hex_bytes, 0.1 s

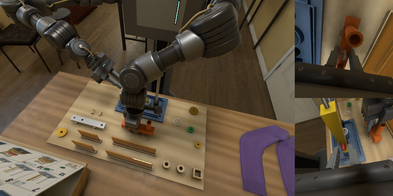R -105 497 457, 73 65 -21, -27 0 -96, 23. L -33 592 298, 0 100 0, -27 0 -96, 28. Base. Camera 1442, 2 80 61, 100 -2 0

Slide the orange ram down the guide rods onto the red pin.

800800800800800800CA57FF801752800800800D94800800800
